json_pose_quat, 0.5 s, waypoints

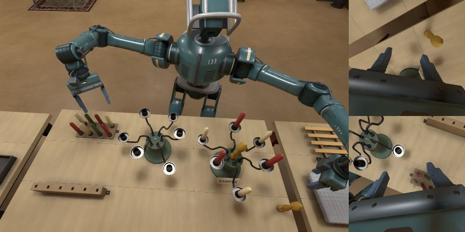R 485 -356 313, 30 31 -90, 72 -70 0, 85. L 502 540 215, 0 0 -100, 90 -43 0, 65. Base. Camera 791 64 846, -54 -15 -83, -28 96 1
{"right": {"position": [0.485, -0.356, 0.313], "rotation": [0.086, -0.899, -0.380, -0.202], "gripper": 0.085}, "left": {"position": [0.502, 0.540, 0.215], "rotation": [0.000, -0.845, -0.534, 0.000], "gripper": 0.065}, "base": [0.000, 0.000, 0.000]}

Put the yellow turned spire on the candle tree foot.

{"right": {"rotation": [0.086, -0.899, -0.380, -0.201]}, "base": [0.001, 0.019, -0.105]}
